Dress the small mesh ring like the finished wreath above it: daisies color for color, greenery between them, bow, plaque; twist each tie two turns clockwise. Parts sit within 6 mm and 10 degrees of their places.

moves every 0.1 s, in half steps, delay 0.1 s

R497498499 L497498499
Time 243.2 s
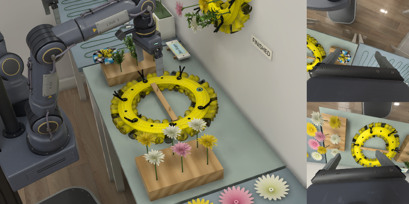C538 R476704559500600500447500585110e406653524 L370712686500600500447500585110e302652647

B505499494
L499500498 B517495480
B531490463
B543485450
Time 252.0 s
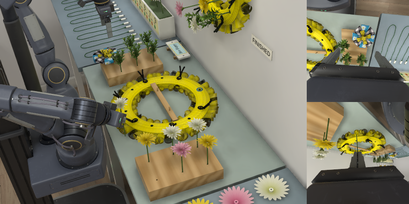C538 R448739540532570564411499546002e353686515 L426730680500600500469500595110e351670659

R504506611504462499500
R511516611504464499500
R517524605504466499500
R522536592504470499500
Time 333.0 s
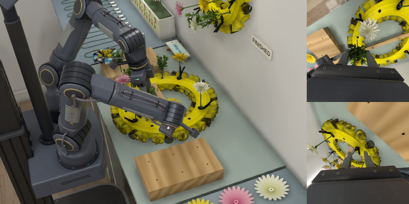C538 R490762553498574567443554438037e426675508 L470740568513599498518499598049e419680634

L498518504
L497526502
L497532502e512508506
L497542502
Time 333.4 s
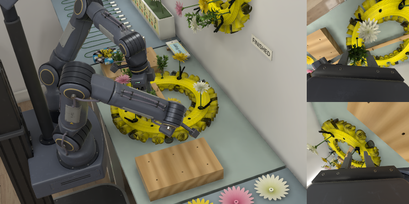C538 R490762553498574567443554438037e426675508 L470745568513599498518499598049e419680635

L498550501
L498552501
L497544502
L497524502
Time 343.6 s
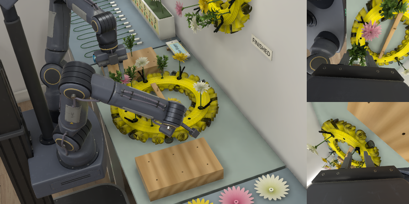C538 R490762553498574567443554438037e426675508 L441738592504599488594500534043e393672663

L503502501
L498500501
hold
hold
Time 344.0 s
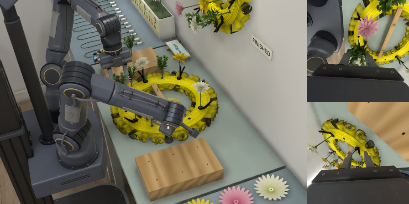C538 R490762553498574567443554438037e426675508 L444740592505599487595500532043e395673662

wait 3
L497498502
hold
L497498502
hold
hold
L496510501
L496522501
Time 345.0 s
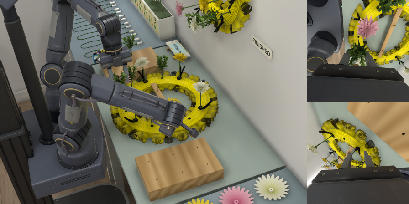C538 R490762553498574567443554438037e426675508 L444739592505599487595500532043e395673663

L497532502
L498536501
L498544501
L498550501
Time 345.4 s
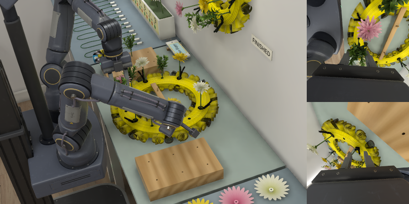C538 R490762553498574567443554438037e426675508 L443746592505599487595500532043e396673663

L496550501
L496544501
L498524501
hold
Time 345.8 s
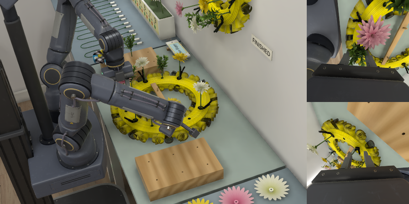C538 R490762553498574567443554438037e426675508 L443757592505599487595500532043e400674662

hold
L497500502500500500523
hold
hold
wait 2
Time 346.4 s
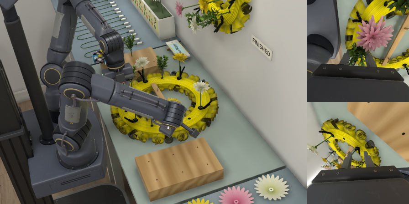C538 R490762553498574567443554438037e426675507 L443758592505599487595500532049e400675662

hold
L497494499
L497476502
L497456507
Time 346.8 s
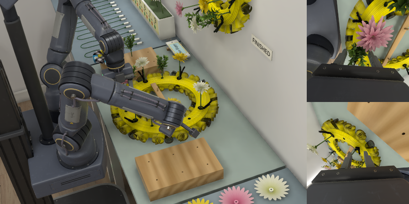C538 R490762553498574567443554438037e426675507 L443757592505599487595500532066e400675662

L496444512
L495442518
L494446541
L496452568
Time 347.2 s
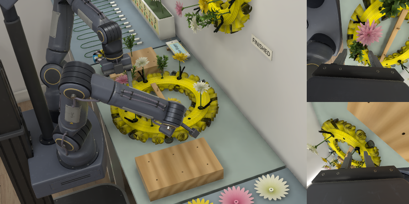C538 R490762553498574567443554438037e426675507 L443747594505599487595500532066e394673664

L498462589
L499472600
L498480606500494500500
L499486603500486500500
